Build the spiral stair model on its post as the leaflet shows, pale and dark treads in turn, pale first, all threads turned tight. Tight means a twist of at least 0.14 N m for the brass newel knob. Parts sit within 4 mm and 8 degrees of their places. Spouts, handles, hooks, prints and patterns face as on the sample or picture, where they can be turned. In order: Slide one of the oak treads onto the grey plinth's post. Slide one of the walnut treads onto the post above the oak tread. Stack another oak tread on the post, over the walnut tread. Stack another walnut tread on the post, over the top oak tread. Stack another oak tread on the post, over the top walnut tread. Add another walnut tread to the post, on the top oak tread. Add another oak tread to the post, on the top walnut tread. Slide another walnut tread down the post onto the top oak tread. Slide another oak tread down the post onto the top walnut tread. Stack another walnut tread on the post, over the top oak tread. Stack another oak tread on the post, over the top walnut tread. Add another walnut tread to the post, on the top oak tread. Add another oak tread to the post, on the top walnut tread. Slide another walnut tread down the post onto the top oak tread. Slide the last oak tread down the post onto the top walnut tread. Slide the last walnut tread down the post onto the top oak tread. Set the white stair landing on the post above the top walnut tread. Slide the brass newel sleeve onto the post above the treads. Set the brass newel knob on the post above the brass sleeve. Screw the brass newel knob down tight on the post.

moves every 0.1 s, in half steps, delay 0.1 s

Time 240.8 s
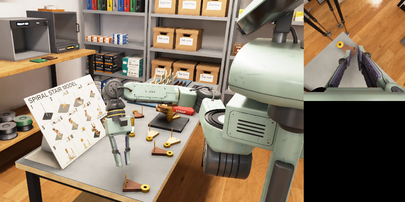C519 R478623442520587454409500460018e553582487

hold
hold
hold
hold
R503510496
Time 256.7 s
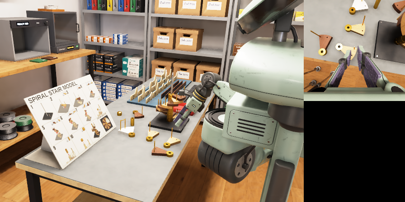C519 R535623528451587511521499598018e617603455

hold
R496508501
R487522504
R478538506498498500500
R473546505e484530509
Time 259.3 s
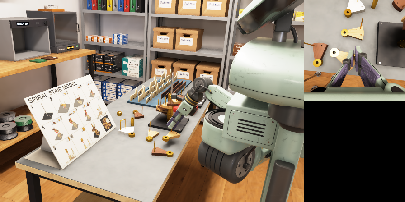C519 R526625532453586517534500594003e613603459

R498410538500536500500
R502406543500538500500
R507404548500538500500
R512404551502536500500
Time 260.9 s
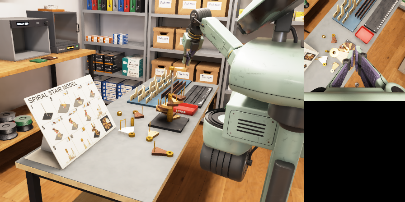C519 R543559572489587549598501520003e585552472

hold
hold
hold
hold
R502506509
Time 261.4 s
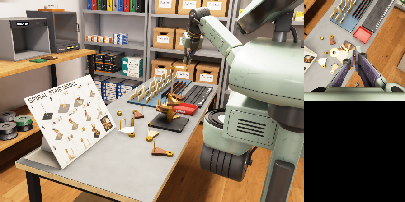C519 R544559572491587549598500518003e585551472

R504512519500502502500
R507518528500504502500
R507520528
R506522520
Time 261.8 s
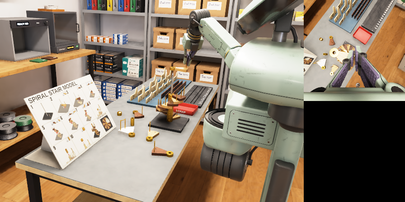C519 R545562576491587549599501516003e582553474

R502524509502502500500
R502522502
R500518500500500500500
R500514500
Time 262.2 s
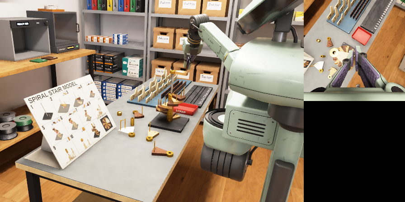C519 R545567578492587550599500516003e583555475

R500512500
hold
hold
hold
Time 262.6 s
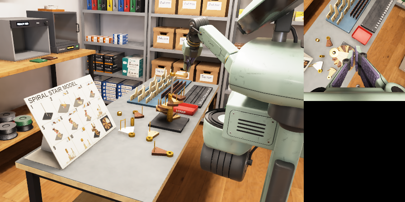C519 R545569578492587549599500516003e584556475

R500512500
R500524500
R500540500
R498544500500502500500
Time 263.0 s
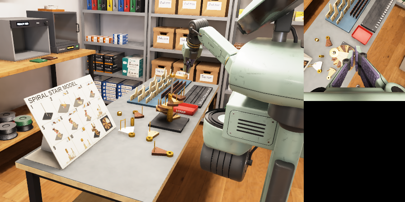C519 R545572578492587549599500516003e585558475

R500538500
R500524500
R500510500
hold
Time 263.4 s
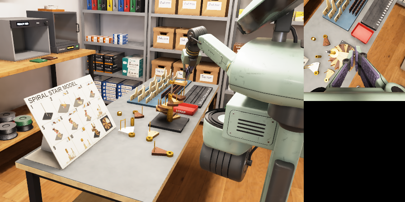C519 R545580578493587549599500515003e589562475

hold
R500502498
R500506498500502500500
R500510498
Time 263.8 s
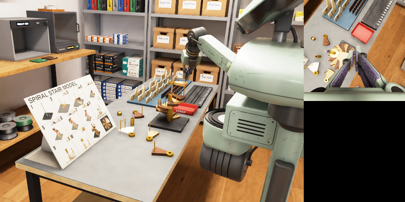C519 R545581578493587549599500514003e589562474

R500514500
R502520500
R502528500
R500536500
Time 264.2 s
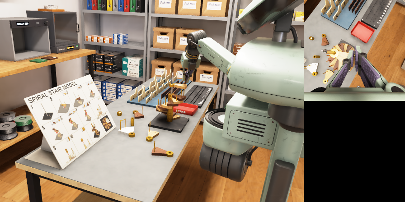C519 R545585578493587549599500514003e591565474

R500540500500498502500
R500534502
R500526500500498500500e505522503
R498518500
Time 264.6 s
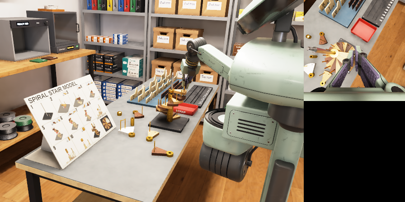C519 R545593578492587549599500515003e593570474

R498512502500498500510
R500506500500500500506
hold
hold
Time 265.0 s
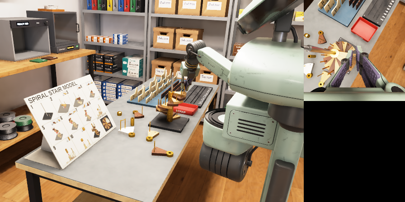C519 R545594578492587549599500515012e593571474

hold
hold
R501490494
R502478488500500500506
R504462478
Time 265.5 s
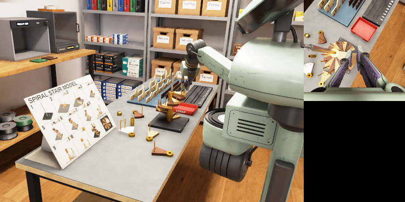C519 R545592577492587550599500515012e594570474

R502454472
R487462465500508500500
R467480461498516500500
R442496456498522500500
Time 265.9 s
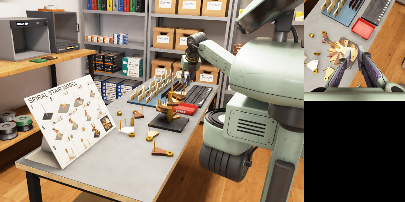C519 R542584570495587550600500509018e595565472

R424508450500526500500
R416518451500528500500
R409524455500528500500
R411532466500526500500
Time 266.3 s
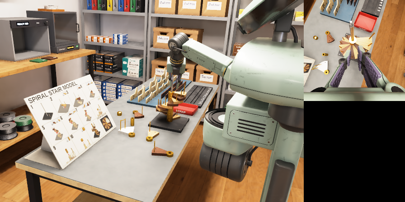C519 R525588560505586550599500489018e588562475

R408538471498526502500
R412540480498526502500
R419540488500526500500
R430538494500522500500
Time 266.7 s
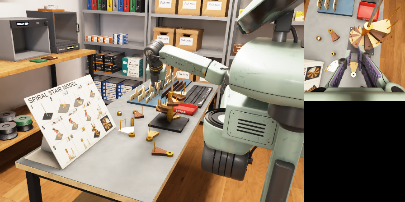C519 R506596555515587547595500470018e573562481

R445534499500516500500
R465524501500510500500
R479514502500506500500
R490506500500504500500
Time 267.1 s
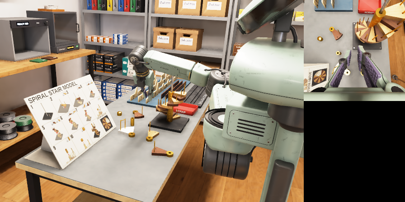C519 R497601555519587546592500462018e564564483

hold
hold
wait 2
B500499500
B501495500
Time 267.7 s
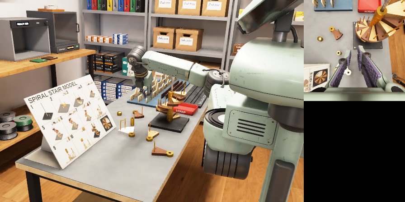C519 R496602555520587546592500461018e562564484

B501488500
B502479500
B503472500
B504467500
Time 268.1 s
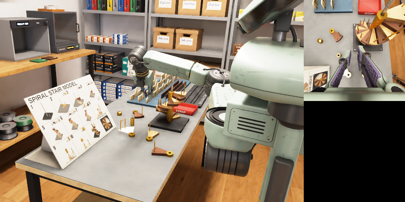C519 R499602561520587546592500461018e565564491

R500502502 B505464500
B505463500
B504465500
B503469500
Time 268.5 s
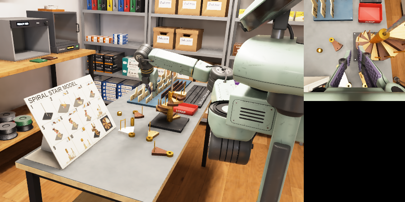C519 R504602574520587546592500461018e569564503

B503475500
B502483500
B501492500
R500498498502500500500
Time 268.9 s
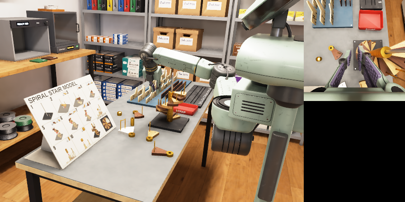C519 R508602585520587545592500461018e574564514

hold
R500500500
hold
hold
